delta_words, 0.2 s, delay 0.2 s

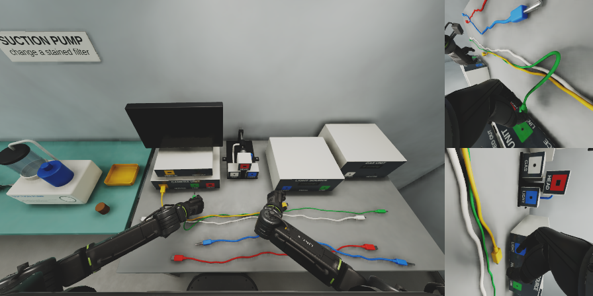R 248 685 283, 75 64 15, -19 0 98, 19, tips 13 17 104, 13 62 106, 5 36 63, -8 34 56, -18 33 50. L -120 694 295, -22 61 76, -95 -31 -3, 2, tips 13 -29 105, 15 -49 107, 5 -38 53, -9 -36 47, -18 -35 43. Base. Head 0 50. Camera 1589, 0 76 64, 100 0 0

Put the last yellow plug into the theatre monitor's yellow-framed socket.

R right 0 open 1t500500500i500499500m500500500r500501500l500500500 L left 2 away 21 tipright 1 close 2t503485495i501515495m500500500r500500500l501501501 B500500500
